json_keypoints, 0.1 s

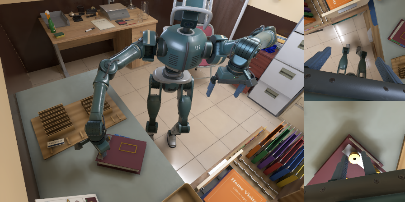R 585 -438 83, 0 0 -100, -73 -68 0, 33. L 492 87 420, 0 0 -100, 0 -100 0, 110. Base. Camera 986 -265 889, -68 8 -73, 4 100 8
{"right": {"points": [584.8, -438.5, 202.8, 604.2, -419.9, 82.8, 565.3, -456.4, 82.7]}, "left": {"points": [491.8, 86.7, 540.2, 491.9, 21.6, 420.3, 491.7, 151.6, 420.1]}, "base": [0.0, 0.0, 0.000]}

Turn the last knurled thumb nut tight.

{"right": {"points": [584.9, -438.5, 202.8, 593.3, -413.0, 82.9, 576.2, -463.5, 82.8]}, "left": {"points": [491.6, 86.2, 540.1, 491.6, 21.2, 420.1, 491.5, 151.2, 420.1]}}
